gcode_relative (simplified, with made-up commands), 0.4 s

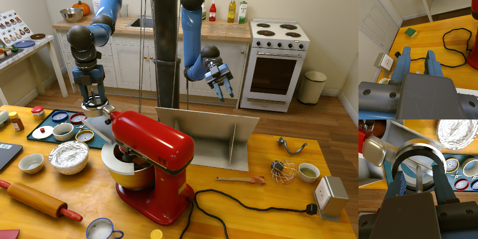R 701 40 351, 0 0 -100, 38 -92 0, 48. L 533 494 360, 80 49 -34, 26 -80 -54, 27. Base. Camera 1335 587 837, -76 -26 -60, -33 94 1

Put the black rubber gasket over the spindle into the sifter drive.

T1 G91 G1 X1.4 Y0.2 Z-4.6 A0.0 B0.0 C0.0 S50.8
